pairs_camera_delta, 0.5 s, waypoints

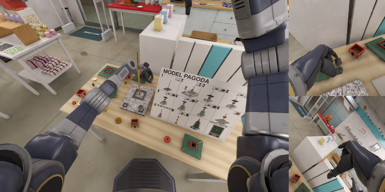R 147 -355 380, 16 22 96, -10 -97 24, 72, tips 15 -12 123, 16 105 124, 6 44 75, -10 40 66, -22 39 60. L 52 -126 809, 47 67 57, -35 74 -58, 23, tips 15 -20 124, 15 -73 125, 6 -44 74, -10 -40 66, -21 -39 60. Base. Camera 595, 0 -61 -79

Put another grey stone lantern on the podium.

R: position x=+0 y=+0 z=+0 grip=-1 thumb thumb_x=+0 thumb_y=+0 thumb_z=+0 index index_x=+0 index_y=+0 index_z=+0 middle middle_x=+0 middle_y=+0 middle_z=+0 ring ring_x=+0 ring_y=+0 ring_z=+0 little little_x=+0 little_y=+0 little_z=+0 | L: position x=+0 y=+0 z=+0 rotation rx=+0.0 ry=-0.1 rz=-0.1 grip=-5 thumb thumb_x=+0 thumb_y=-4 thumb_z=+0 index index_x=+0 index_y=+3 index_z=+0 middle middle_x=+0 middle_y=+0 middle_z=+0 ring ring_x=+0 ring_y=+0 ring_z=+0 little little_x=+0 little_y=+0 little_z=+0
